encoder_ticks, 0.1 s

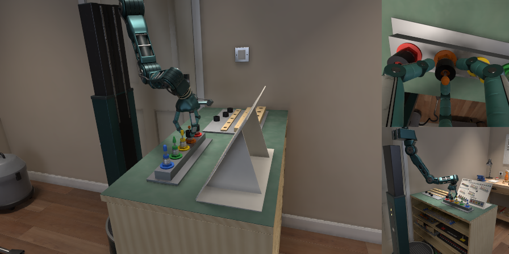R joints 39 26 73 39 -112 77, 445 -212 950, 0 0 -100, -25 -97 0, 41, tips 0 -29 152, 25 14 152, -25 15 152. Torso joints 831. Base. Camera 905 -1141 1332, -41 85 -33, 91 42 -7
2491,2342,2883,2496,770,2924,41,0,-29,152,25,14,152,-25,15,152,831,0,0,2048

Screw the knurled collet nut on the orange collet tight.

2489,2345,2879,2493,772,2927,42,0,-29,152,25,14,152,-25,14,152,831,0,0,2048
